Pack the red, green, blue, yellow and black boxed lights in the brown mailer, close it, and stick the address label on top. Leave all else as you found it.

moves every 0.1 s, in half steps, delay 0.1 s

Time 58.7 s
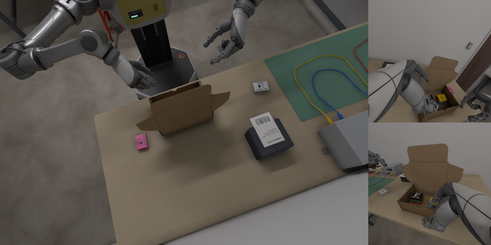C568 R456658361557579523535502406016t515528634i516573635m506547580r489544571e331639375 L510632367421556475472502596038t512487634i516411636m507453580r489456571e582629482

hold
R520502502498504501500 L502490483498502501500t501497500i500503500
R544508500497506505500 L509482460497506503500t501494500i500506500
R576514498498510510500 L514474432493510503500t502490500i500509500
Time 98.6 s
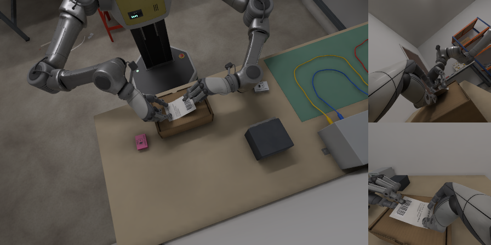C568 R469668332563575520530501405016t515529634i516573635m507547580r489543571e347658369 L490663340423558471554582520012t515470635i517431635m507453580r489456571e564660440

L538496513502500493500
R497506500 L541496513504500486500
L532500510506500482500
L515508506506500485500
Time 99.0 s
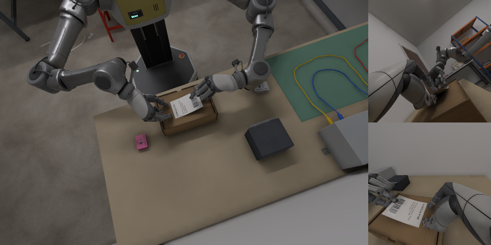C568 R469668333563575520530501405016t515529634i516573636m507547580r489543571e347658369 L498663343426561472557579521012t515470634i517431635m507453580r489456571e567657443

Ri498503500 L504514502504500489500
L501520502
Ri498502500 L498514501502500496500
hold
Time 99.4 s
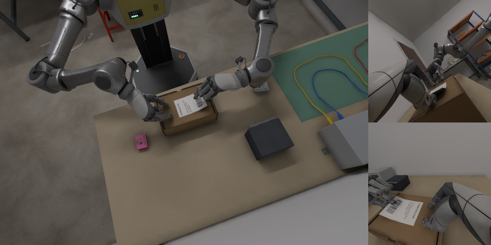C568 R469668333563575520530501405016t515529634i516574635m507547580r489543571e347658369 L501665343431567474563574524009t516468633i517431635m507453580r489456571e568653443

Lt499505502
Lt499506502
R497504500 L496502501t499508502
R497496503501502502500i498501500 L494496502t498509502
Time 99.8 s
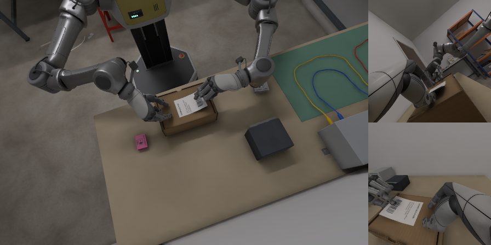C568 R469668333563575520530501405016t515529634i516574635m507547580r489543571e347658369 L501666343432568474564573524007t516465633i517431635m507453580r489456571e568653443

R501486504501504502500 L495490504t498513502i500497500
R515480509 L494486505t498514502
R531478513500502500500i500499500 L495488504t498513501
R542488517 L494490502t498513500i500496500
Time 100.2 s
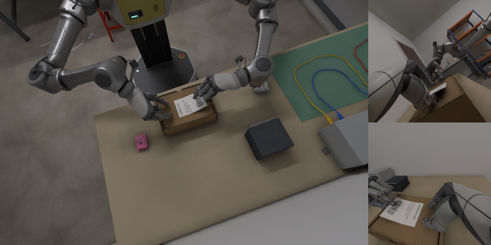C568 R470666333563575519528501404016t515529634i516574636m507547580r489543571e348657369 L500664344432569474564573524014t515472634i517429635m507453580r489456571e568652444

R544498516i501498500e542500489 L496494501i499497500
R534508511e532502492 L494494499t498512499i499494500
R522512508i500499500 L493494501
R509516505 L493494501t498512499i500494500
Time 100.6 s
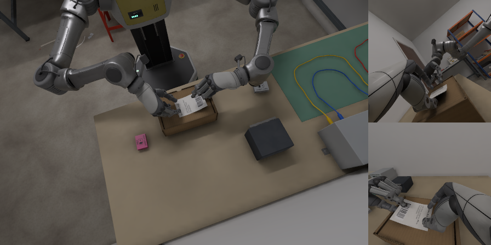C568 R479665336563576519528502404015t515529634i517573636m507547580r489544571e356656366 L499663343432568474564573524025t514480634i516425635m507453580r489456571e568651443

R500518503 L493494501
L493494501t498511500i500494501
R498506501 Li500496500
L496498501t499506500
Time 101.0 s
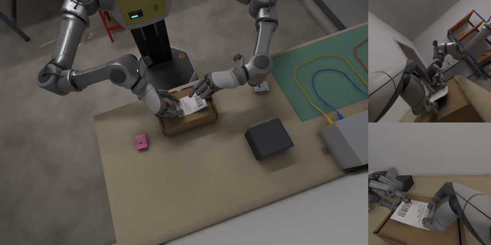C568 R480668336563575519528501404015t515529634i517573636m507547580r489543571e357658367 L498661343432568474564573524036t512488633i516418635m507453580r489456571e567651443

Lt499505500
L498500501t499504500
Lt500502501
hold
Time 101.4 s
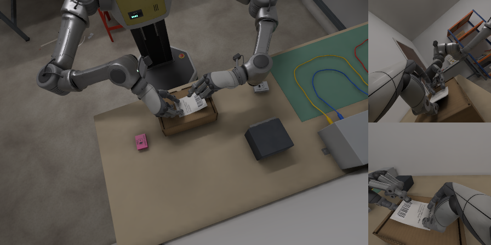C568 R480668336563575519527501404015t515529634i517572636m507547580r489543571e357659367 L498661343432568474564573524039t512489633i516416635m507453580r489456571e567650443

Lt500501501
Lt500500501
Ri498501499
Lt500499500
Ri498501500
Lt500499499
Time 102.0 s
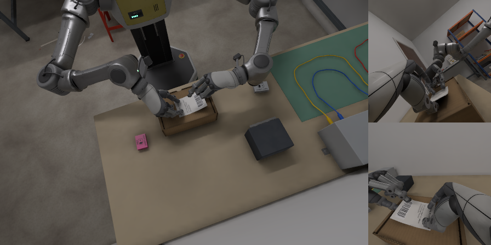C568 R480668336563575519528501404015t515529634i516573635m507547580r489543571e357659367 L498661343432569474564573524037t512487635i516416635m507453580r489456571e567650443

hold
Lt500499499
Lt500501500
L501496502t500498500i500502500
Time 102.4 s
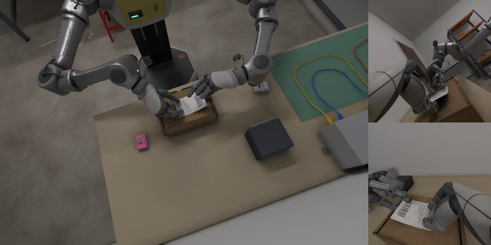C568 R480668336563575519528501404015t515529634i516572635m507547580r489543571e357659367 L498661343432568474564573524035t513486634i516416635m507453580r489456571e567651443

L506496501t501496500
L513494503i500504500
L514496504t501496500
L518498506t500497500i500504500
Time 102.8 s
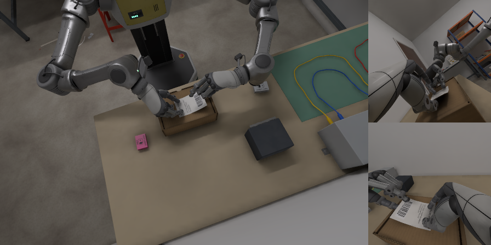C568 R480668336563575519528501404015t515529634i516572635m507547580r489543571e357659367 L499661343432568474564573524031t513483634i516418635m507453580r489456571e568650443

L519500508t500497500i500504500
Ri499501501 L518502506t501497500i500504500
L514504504t501496500i500504500
L511504504t501494500i500504500
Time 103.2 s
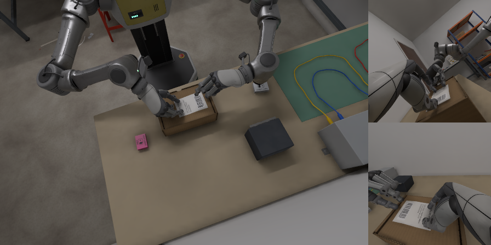C568 R480668336563575519528501404015t515529634i516572636m507547580r489543571e357659367 L503661344432568474564573524025t514479634i516423635m507453580r489456571e569650445

L507506505t501496500i500504500
L503506503t501494500i500504500
L503506503t501497500i500504500
L501506502t501497500i500504500
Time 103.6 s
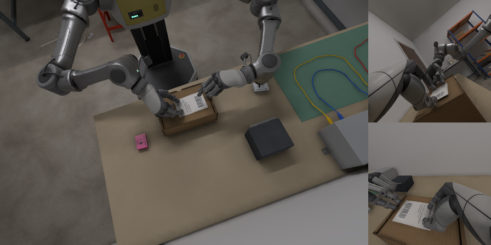C568 R480668336563575519528501404015t515529634i516572636m507547580r489543571e357659367 L505663345432568474564573524017t515473634i517428635m507453580r489456571e569651445

Ri499502500 L501506502t501497500i500504500
L500510500t501497500
L498516501t501497500
L498516501t500499500
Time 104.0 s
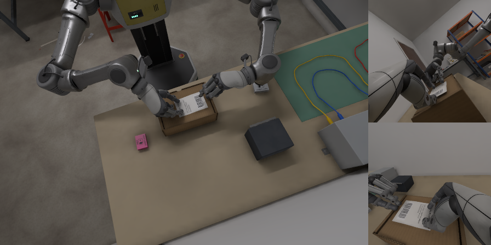C568 R480668336563575519528501404015t515529634i516572636m507547580r489543571e357659367 L505665345432568474564573524011t515470634i517432635m507453580r489456571e569652445

L498510501t500496499i501506498m500500499r500500499
Lt500492498i501512497m500500497r500500497
Ri498502500 Lt500488497i502516495m500500496
Lt500490497r500500497
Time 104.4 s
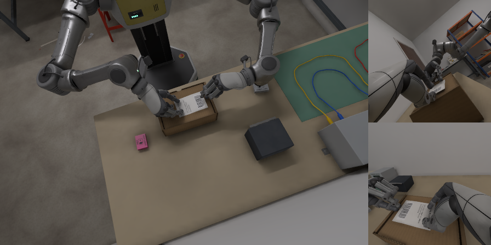C568 R480668336563575519528501404015t515529634i516572635m507547580r489543571e357659367 L505667345432568474564573524000t517461632i518440633m507453578r489456569e569653446

Lt498508503i498489503m500500502r500500503
hold
L501498502
L505498503m499500502
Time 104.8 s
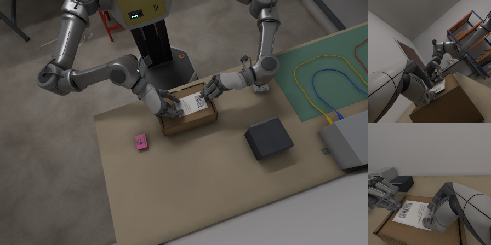C568 R480668336563575519528501404015t515529634i516573635m507547580r489543571e357659367 L505666345432568474564573524002t517462633i517434635m507453579r489456571e569653445

L505500503t499507501
Ri499502500 L504504502t499507501
L501504502t499508501
L501504502t498509502
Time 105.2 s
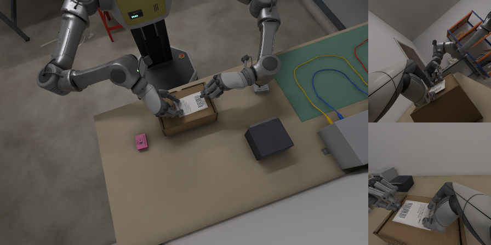C568 R480668336563575519528501404016t515529634i516573635m507547580r489543571e357659367 L506666345432568474564573524003t517462633i516432635m506453580r489456571e569653446

Lt498511502
Lt498512502
Lt498513502
Lt498514502
L501506502t497514503
R494504499i498501500 Lt497515503
R492504496 L501508502t497516503
R489504496i498501501 Lt497517503
Lt497518503
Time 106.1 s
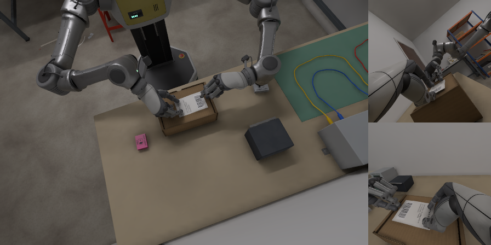C568 R480668336563575519528501404015t515529634i516573635m507547580r489543571e356659367 L506666345432568474564573524003t517462633i516432635m506453580r489456571e569653446

R504504502i499502501 Lt497519503
R515504506 Lt497520503
R528504509 Lt496521502
R533504512i499502500 Lt496522502
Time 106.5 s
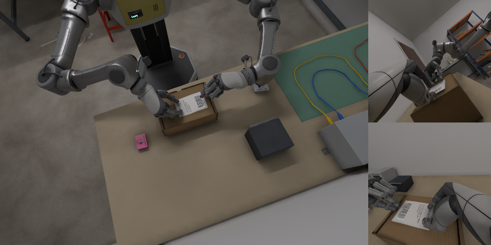C568 R480667336563575519527501404015t515529634i516572636m507547580r489543571e357659366 L506666345432568474564573524004t516463634i516432635m506453580r489456571e569653446

R536504512
R536504512 Lt496523503
R536504512
R536504512 Lt496524503
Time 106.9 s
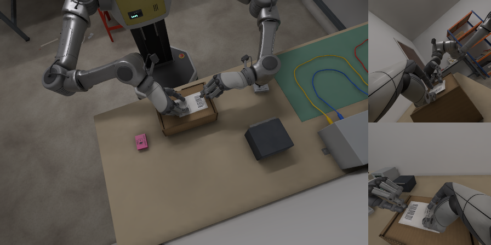C568 R486667338563575519527501404015t515529634i516572635m507547580r489543571e363659365 L506666345432568474564573524005t516464633i516432635m506453580r489456571e569653446

R536506512
R534504511i500502500 Lt496525502
R534504511
R534504511i500503500 Lt495526502i500499500
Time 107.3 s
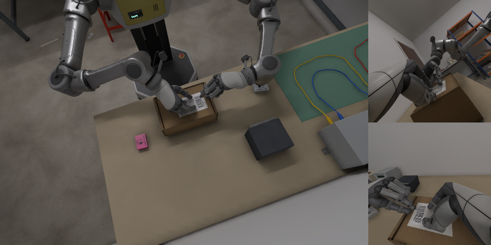C568 R493668340563575519527501404015t515529634i516572635m507547580r489543571e370660365 L506666345432568474564573524005t516464634i516432635m506453580r489456571e569653446

R532504510
R528504509i499503501e527496499 Lt495527502
R523504510
R519504508 Lt495528502
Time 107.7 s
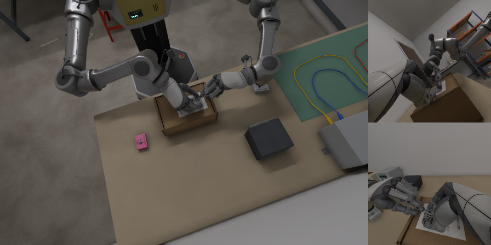C568 R498668341563575519527501404015t515529634i517573635m507547580r489543571e376660364 L506666345432568474564573524006t516464634i517432635m506453580r489456571e569653446

R512504506 Lt495528502
R508504504 Lt495529502
Ri499501500
Lt495530502
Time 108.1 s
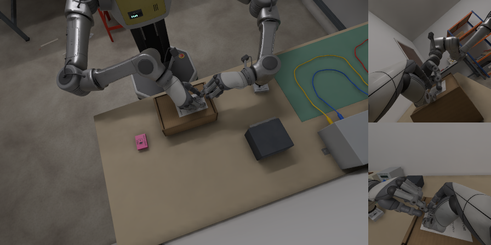C568 R501667343563575519527501404016t515529634i516574636m507547580r489544571e378659364 L506666345431568474564573524006t516465634i517432635m506453581r489456571e569653446

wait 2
R497484500i499500500 L503494500t495531501
R489464496t499497500i499503500 L503474500
R470450491502502499500t499494500i500506500 L503458503
R447454489502502496500t498491500i500508500 L501448504500500500500t496523499i500496500
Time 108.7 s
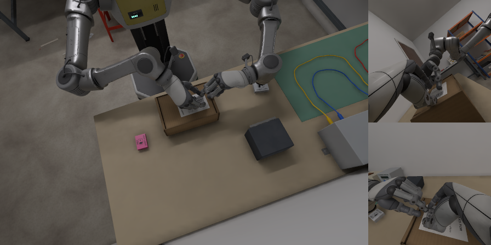C568 R501665342563575519527501404017t515528634i516574636m507547580r489543571e378657364 L507663345432568474564573524018t514477635i517432635m506453581r489456571e569651446

R418462481501504492500t498490500i500510500 L512442508498496501500t498515498i500492500
R399472474501506489500t498489500i500510500e404502511 L527446511497492505500t501492499i500489500
R389478471501508489500t498489500i500511500e396506517 L553454521495484509500t503485500i500489500
R388480470501508489500t498489500i500511500e394506524 L575462527493478511500t502488500i499489500
